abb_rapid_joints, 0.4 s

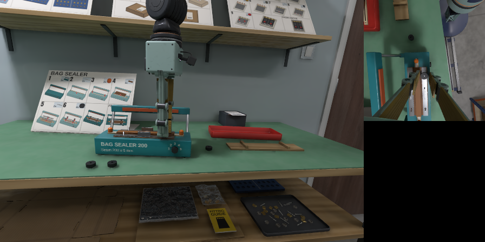R joints 40 28 118 0 33 157, 520 -418 95, 0 0 -100, 30 96 0, 34. Torso joints 25. Base. Camera 541 101 237, -14 -96 -23, -99 13 4
MoveAbsJ [40.5,28.5,118.5,0.1,33.0,156.7], vmax, fine, tool0;
g_MoveTo 33.5;
Set_torso [25.2];
Set_base [0.0,0.0,0.0];

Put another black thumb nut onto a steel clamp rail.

MoveAbsJ [41.6,25.9,118.6,0.1,35.3,136.2], vmax, fine, tool0;
Set_base [-0.1,0.0,0.0];
